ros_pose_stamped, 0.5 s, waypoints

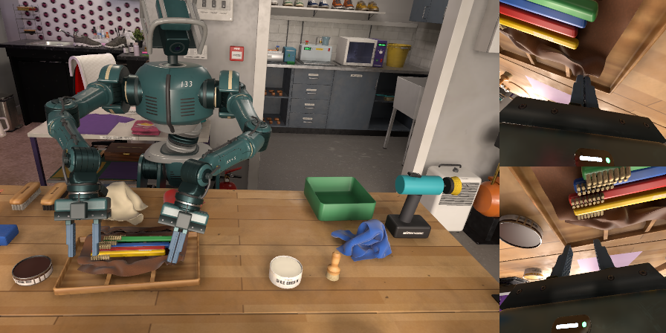R 707 -102 71, 45 5 -89, -13 99 -1, 40. L 697 99 50, 45 -23 -86, 0 97 -26, 1. Base. Camera 1351 229 604, -90 5 -43, 3 100 6
right_pose: {position: {x: 0.7073, y: -0.1025, z: 0.0714}, orientation: {x: -0.064, y: 0.970, z: 0.011, w: 0.234}}
right_gripper: {position: 0.0402}
left_pose: {position: {x: 0.6967, y: 0.0986, z: 0.0497}, orientation: {x: -0.030, y: 0.965, z: -0.126, w: 0.230}}
left_gripper: {position: 0.0013}
base: {forward: 0.0000, left: 0.0000, turn_left: 0.000}

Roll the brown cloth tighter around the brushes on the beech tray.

right_pose: {position: {x: 0.7074, y: -0.1056, z: 0.0493}, orientation: {x: 0.052, y: 0.971, z: -0.015, w: 0.231}}
right_gripper: {position: 0.0372}
left_pose: {position: {x: 0.6967, y: 0.0982, z: 0.0500}, orientation: {x: -0.029, y: 0.965, z: -0.127, w: 0.230}}
left_gripper: {position: 0.0000}
base: {forward: 0.0000, left: 0.0001, turn_left: 0.000}
